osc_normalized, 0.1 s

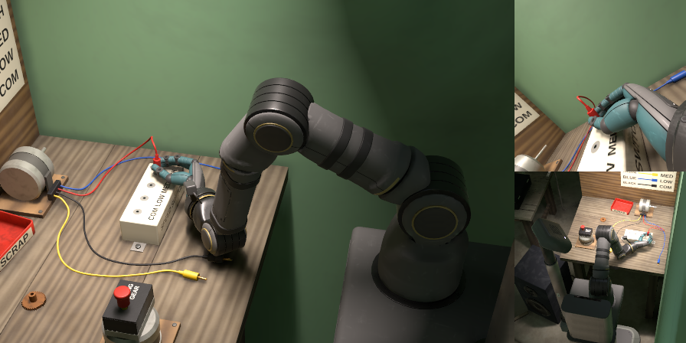R 549 -177 68, 98 -22 -1, -22 -97 3, 7, tips 15 30 104, 15 50 105, 4 50 105. Base. Camera 133 909 960, 16 -77 -62, -98 -20 0

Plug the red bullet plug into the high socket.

[0.000, 0.000, 0.000, 0.000, 0.000, 0.000, 1.00, 0.000, -0.087, 0.031, -0.001, 0.062, 0.019, 0.000, 0.031, 0.012, 0.000, 0.000, 0.000]
